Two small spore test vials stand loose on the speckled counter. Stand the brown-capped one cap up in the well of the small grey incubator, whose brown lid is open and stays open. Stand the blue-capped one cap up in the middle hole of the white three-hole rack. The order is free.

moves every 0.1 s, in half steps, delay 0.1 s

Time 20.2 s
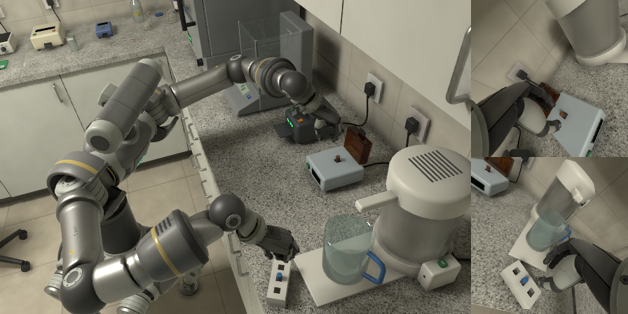C541 R505684374500600500600500503023t512522605i520557605m505558605r492534556l482533550e411659345 L551678469501600500401501515023t513478604i520443605m505443605r492466555l482467550e490653540

done
